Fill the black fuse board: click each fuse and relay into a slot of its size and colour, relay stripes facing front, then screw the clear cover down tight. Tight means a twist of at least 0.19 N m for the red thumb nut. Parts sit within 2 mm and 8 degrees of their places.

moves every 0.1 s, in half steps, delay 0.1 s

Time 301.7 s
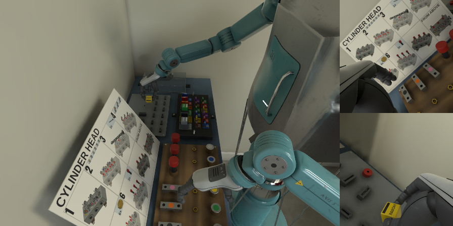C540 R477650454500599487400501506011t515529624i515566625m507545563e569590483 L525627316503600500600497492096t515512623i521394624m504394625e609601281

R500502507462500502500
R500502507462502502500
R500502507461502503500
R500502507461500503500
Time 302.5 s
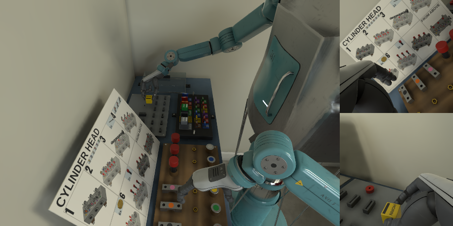C540 R477651456497575434400502507011t514530624i515566625m507545563e571592482 L525627316503600500600497492096t515512623i521394624m504394625e609601281

R499508503482500502500
R499514503
R501514502
hold
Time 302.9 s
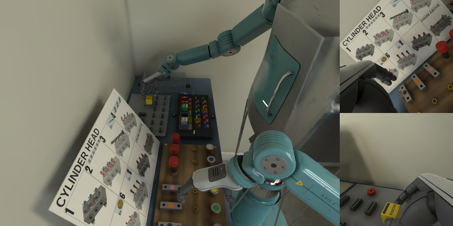C540 R477653456496570429400501507011t514530624i515566625m507545563e569593479 L525627316503600500600497492096t515512623i521394624m504394625e609601281

R500502500
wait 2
R500504500
R500508500
R500508500
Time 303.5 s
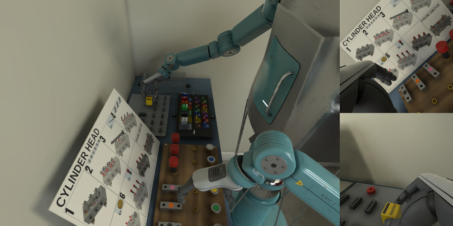C540 R477654456496570429400501507011t514530624i515566625m507545563e568593478 L525627316503600500600497492096t515512623i521394624m504394625e609601281

R500508500
hold
hold
hold
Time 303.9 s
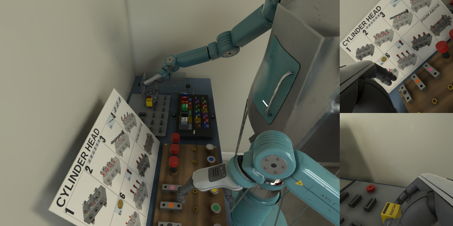C540 R477655456496570429400501507011t514530624i515566625m507545563e567593477 L525627316503600500600497492096t515512623i521394624m504394625e609601281

hold
R500502500
R500504500
hold
R500502500
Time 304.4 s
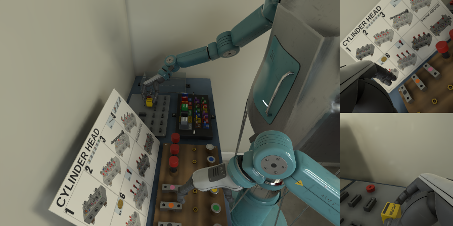C540 R477655456496570429400501507011t514530624i515566625m507545563e567593477 L525627316503600500600497492096t515512623i521394624m504394625e609601281

R500504500
hold
R500500500
hold
hold
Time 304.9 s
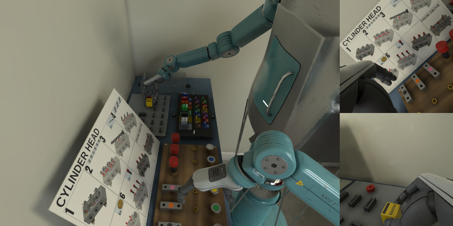C540 R477655456496570429400501507011t514529624i515566625m507545563e567593477 L525627316503600500600497492096t515512623i521394624m504394625e609601281

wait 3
Rt502522492i504479493
Rt501511497i502490497
Rt500499500i499500500
Ri499501500
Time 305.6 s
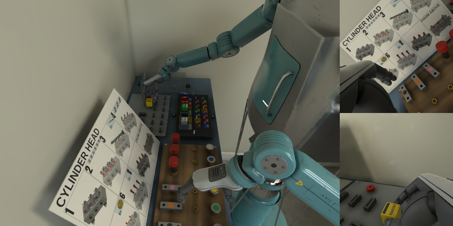C540 R477655456496570429400501507012t514529624i516567625m507545563e567593477 L525627316503600500600497492096t515512623i521394624m504394625e609601281

Rt500498500i500501500
Rt500498500i500502500
Rt500497500i500503500
Rt500497500i500503500
Rt500496500m500499503
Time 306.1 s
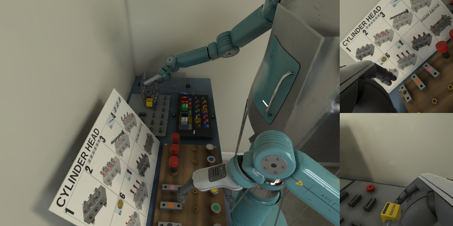C540 R477655456496570429400501507017t514525624i515570625m507545563e567593477 L525627316503600500600497492096t515512623i521394624m504394625e609601281

Rm500499506
Rt501498500m499500507
R500498500m499500506
R500494500m500500505
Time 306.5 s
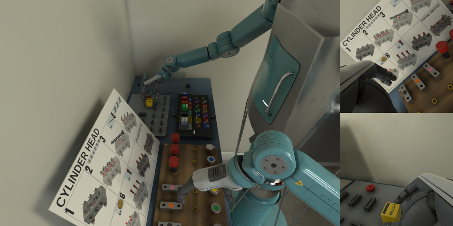C540 R477655456496570429400501507020t514522624i515572625m507544568e567593477 L525627316503600500600497492096t515512623i521394624m504394625e609601281

R500484500m500499504
R500474500
R501474502m500500502
R500482500
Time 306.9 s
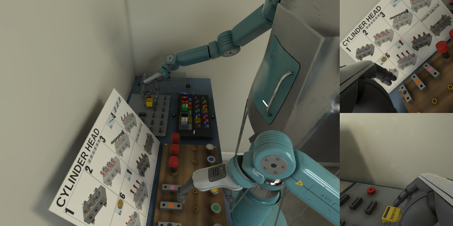C540 R477651456496570429400501507020t515522624i515572625m506543573e569593480 L525627316503600500600497492096t515512623i521394624m504394625e609601281

R500490500
hold
R500498500
hold
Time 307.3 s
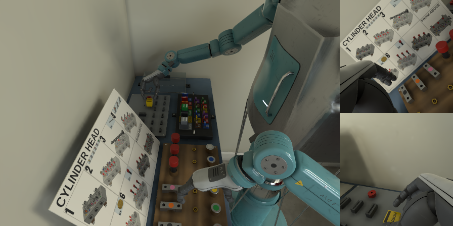C540 R477649456496570429400501507020t515522624i515572625m506544574e570592481 L525627316503600500600497492096t515512623i521394624m504394625e609601281

Rt500498500i500501500
R500494500
R500482500
R500482500504510495500
R502490499510526486500
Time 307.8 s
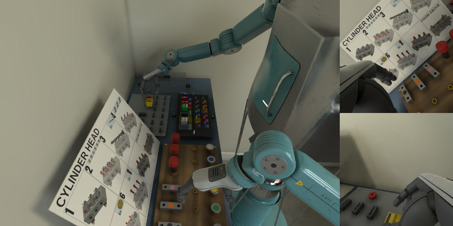C540 R477647456495571430401503510022t515521624i515573625m506544574e572592483 L525627316503600500600497492096t515512623i521394624m504394625e609601281

R505496497515538483500e531490532
R504496495516542481500
R501494494515542483500
R499496496518546480500
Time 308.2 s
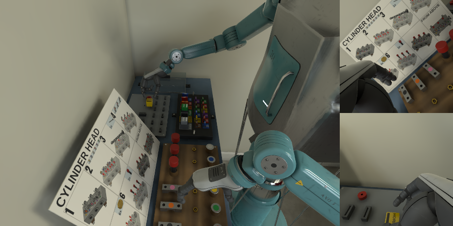C540 R478646455487580441408513538023t515521624i515573625m506544574e577590487 L525627316503600500600497492096t515512623i521394624m504394625e608602281

R499498496522556475500
R498498497525562473500
R496496498525564473500
R498496497525564473500
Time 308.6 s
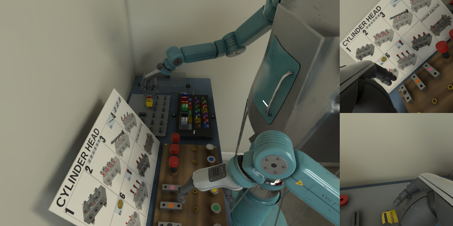C540 R477646455482591462436518574023t515521624i515573625m506544574e572596477 L525627316503600500600497492096t515512623i521394624m504394625e608602281

R499498496527562472500
R498500494527562472500
R495500493526562470500
R497502492522558473500
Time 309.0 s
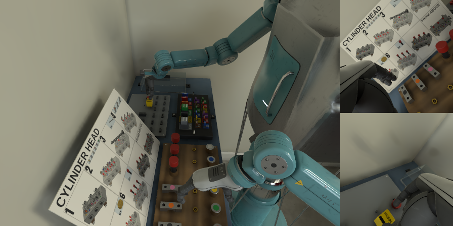C540 R477646455487598484473512596023t515520624i515573625m506544574e562597465 L525627316503600500600497492096t515512623i521394624m504394625e608602282

R498500494520548476500e428458431
R499502496515534483500
R499504498508520490500
R502506499504508495500
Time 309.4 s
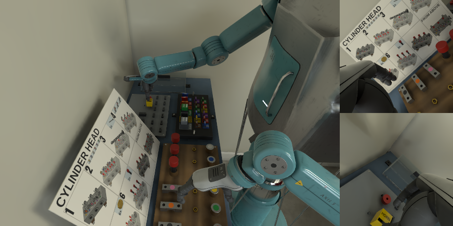C540 R477646455499600499506501600023t515520624i515573625m506544574e546588449 L525627316503600500600497492096t515512623i521394624m504394625e608602281

R502504499502502499500
R502502499
hold
hold
R500506500
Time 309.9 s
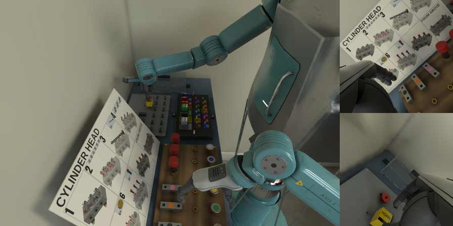C540 R477647455500600500507500600023t515520624i515573625m506544574e546588448 L525627316503600500600497492096t515512623i521394624m504394625e608602281

R500514500500498500500
R499524498
R499530498500496500500
R499524498
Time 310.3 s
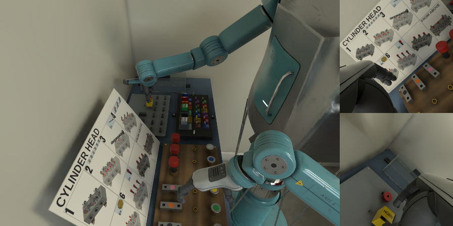C540 R477651455500600500506500600023t515520624i515573625m506544574e545588446 L525627316503600500600497492096t515512623i521394624m504394625e608602281

R500516500
R500508500
hold
hold
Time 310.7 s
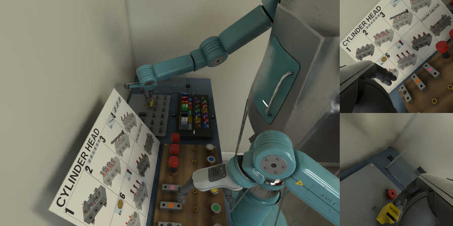C540 R477654455500600500505500600023t515520624i515573625m506544574e545588446 L525627316503600500600497492096t515512623i521394624m504394625e608602281

Rt500503500i500498500
Rt500505500i500496500
Rt500505500
Rt500504500i500496500
Rt500504500i500496500
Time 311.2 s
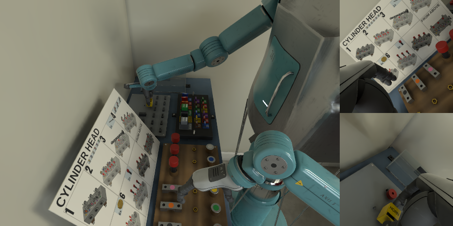C540 R477654454500600500505500600016t515525624i515569625m506544574e545588446 L525627316503600500600497492096t515512623i521394624m504394625e608602281

Rt500504500i500496500
Rt500504500i500496500
Rt500502499i500497499
Rt500508498i501492498m500500498
Rt501514496i502486496m500500497
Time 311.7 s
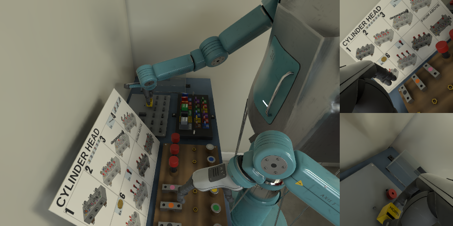C540 R477654454500600500505500600013t515527624i515567625m506544574e545588446 L525627316503600500600497492096t515512623i521394624m504394625e608602281

R500498500t501515496i502486496m500500497
R500488500t501515496i502485496m500500497
R500474500m500500497
R502454499m500500497
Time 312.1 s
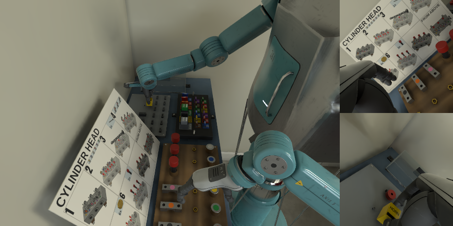C540 R477652454500600500505500600011t515528624i515566625m507544570e546588446 L525627316503600500600497492096t515512623i521394624m504394625e608602281

R507440495500496500500t502515496m500500497
R521448488500478500500
R536466478500460500500m500500497
R551484468502444499500e561534560
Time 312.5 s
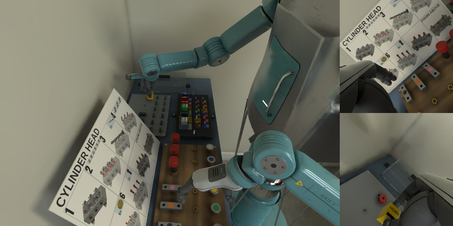C540 R480641453499600500494500600011t515528624i515566625m507544567e549591452 L525627316503600500600497492096t515512623i521394624m504394625e608602281

R559496462500436500500m500500497e567528566
R564502459499432498500e567522566
R565500458499432498500
R565500458500432500500m500501498
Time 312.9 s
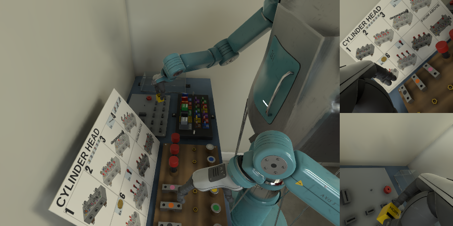C540 R493640445500600500449500586011t515528624i515566625m507544564e563597465 L525627316503600500600497492096t515512623i521394624m504394625e609601281

R563500457500432500500
R563500457499432498500
R564500459499432498500e541478559
R559500462500432500500
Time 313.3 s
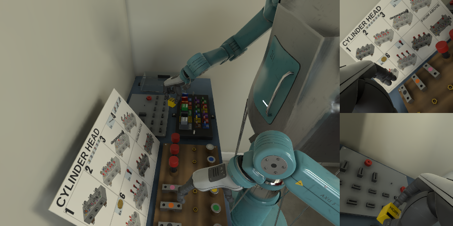C540 R508640434500600500411500545012t515528624i515566625m507545562e577596480 L525627316503600500600497492096t515512623i521394624m504394625e608601281

R554502465499436498500
R544506472497450499500
R532510480497468499500
R518514488500486500500
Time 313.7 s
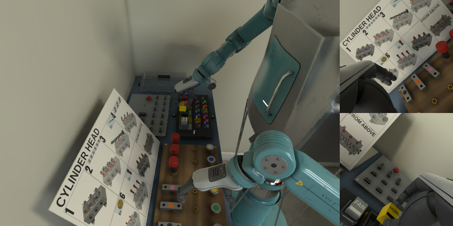C540 R518641428500600500400500509012t515528624i515566625m507545562e583592488 L525627316503600500600497492096t515512623i521394624m504394625e609601281

R507516495500496500500
R502514499
hold
hold
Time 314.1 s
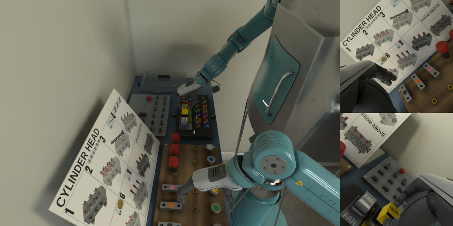C540 R519644427500600500400500507012t515528624i515566625m507545562e583592488 L525627316503600500600497492096t515512623i521394624m504394625e609601282

hold
R499504498503500501500
R498510497504502502500
R498516497504502502500
R499516498
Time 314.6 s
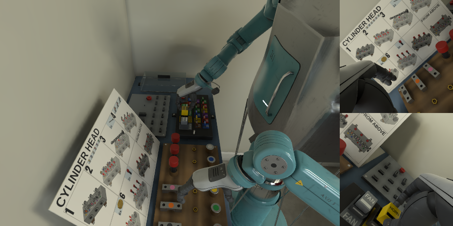C540 R519646427499600502400499508012t515528624i515566625m507545562e583594486 L525627316503600500600497492096t515512623i521394624m504394625e609601282

R498514501
R500512500
R500508500
hold
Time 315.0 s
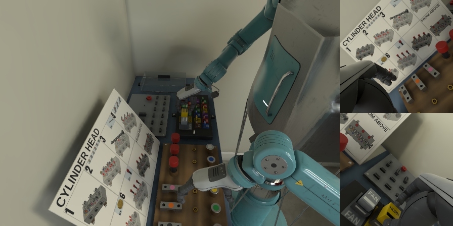C540 R519648427499600502400499508012t515528624i515566625m507545562e584594486 L525627316503600500600497492096t515512623i521394624m504394625e609601282

hold
R500506500t501520494i503482494m500500501
R500512500t503533487i505470487
R503516501t505541480i508461480
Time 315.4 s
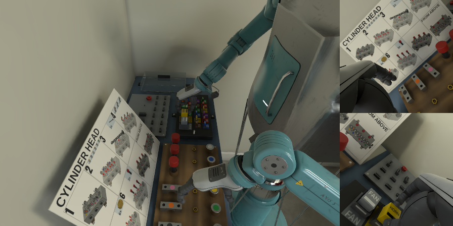C540 R518648427499600502400498508011t515529624i516565625m507545563e584594486 L525627316503600500600497492096t515512623i521394624m504394625e609601282

R503518501i507461479
R503522501t505541480i506460479
R504524499
R506528501
